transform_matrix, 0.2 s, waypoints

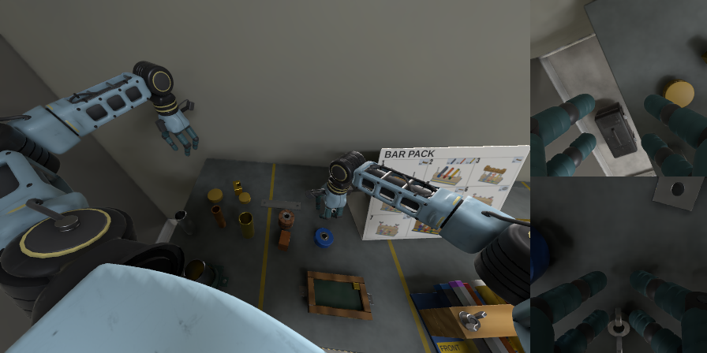R 495 5 28, 0 0 -100, 80 61 -1, 17, tips 18 -17 131, 19 17 131, -19 17 131, -19 -16 131. L 401 511 181, 0 0 -100, 1 -100 0, 38, tips 19 27 131, 19 -26 131, -19 -27 131, -19 27 132. Base. Head 29 50. Camera 122 40 580, 56 31 -76, 48 -88 0
right matrix: -0.606 0.796 -0.004 0.495 0.796 0.606 -0.004 0.005 -0.001 -0.005 -1.000 0.028; gripper: 0.017; thumb: 0.018 -0.017 0.131; index: 0.019 0.017 0.131; middle: -0.019 0.017 0.131; ring: -0.019 -0.016 0.131
left matrix: 1.000 0.006 0.004 0.401 0.006 -1.000 0.002 0.511 0.004 -0.002 -1.000 0.181; gripper: 0.038; thumb: 0.019 0.027 0.131; index: 0.019 -0.026 0.131; middle: -0.019 -0.027 0.131; ring: -0.019 0.027 0.132
base: 0.000 0.000 0.000
head: 0.504 0.867

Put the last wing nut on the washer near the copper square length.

right matrix: -0.606 0.795 -0.001 0.495 0.795 0.606 -0.003 0.005 -0.002 -0.003 -1.000 0.023; thumb: 0.018 -0.016 0.131; middle: -0.019 0.016 0.131; ring: -0.019 -0.017 0.131
left matrix: 1.000 0.006 0.004 0.401 0.006 -1.000 0.003 0.511 0.004 -0.003 -1.000 0.180; thumb: 0.019 0.028 0.131; index: 0.019 -0.027 0.131
